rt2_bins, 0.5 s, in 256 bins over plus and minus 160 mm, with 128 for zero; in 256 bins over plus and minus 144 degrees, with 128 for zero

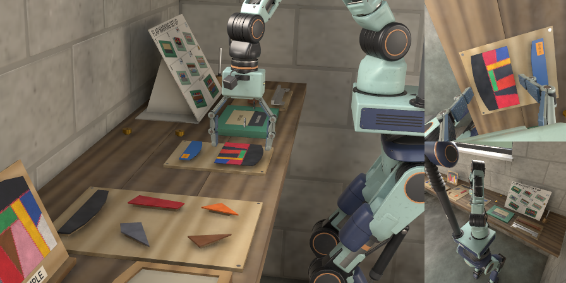R 379 366 42, 0 1 -100, 100 -2 0, 118. Base. Camera 213 1910 525, 15 -94 -30, -99 -16 2

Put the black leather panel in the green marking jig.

0 128 128 117 128 128 128 37 128 128 128
